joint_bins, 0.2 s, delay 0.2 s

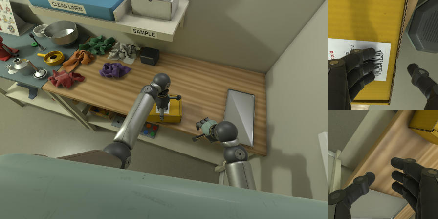R joints -16 4 -10 119 -15 -78 -10, 446 -146 135, 40 11 -91, 73 56 39, 25, tips 0 -22 145, 23 21 146, 0 21 146, -23 21 147. L joints 20 -7 -9 75 -23 -98 41, 551 84 101, -3 -1 -100, -99 -11 3, 53, tips 0 49 145, 23 -21 146, 0 -21 146, -23 -21 146. Torso joints 927. Base. Head 8 59. Camera 121 9 838, 51 8 -86, 15 -99 0

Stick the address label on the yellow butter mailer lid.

128 128 128 128 128 128 128 52 128 128 128 128 128 128 128 128 128 128 128 128 122 127 128 138 127 123 128 107 128 128 128 128 128 128 128 128 128 128 128 128 128 128 128 128 128 128
